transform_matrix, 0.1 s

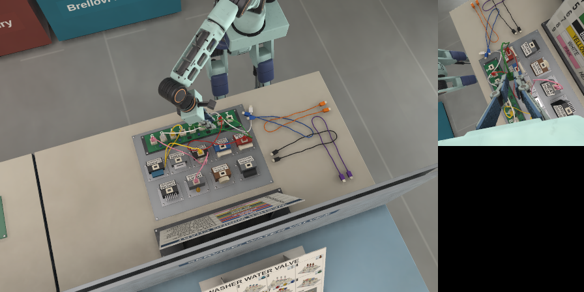R 454 -322 242, 9 41 -91, 97 -23 0, 15. Base. Camera 1022 -540 1550, -33 15 -93, 34 94 3
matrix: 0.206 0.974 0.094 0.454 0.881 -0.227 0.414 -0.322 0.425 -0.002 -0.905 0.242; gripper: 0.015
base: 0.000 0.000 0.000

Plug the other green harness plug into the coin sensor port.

matrix: 0.457 0.839 0.295 0.456 0.713 -0.544 0.441 -0.362 0.531 0.009 -0.847 0.229; gripper: 0.000
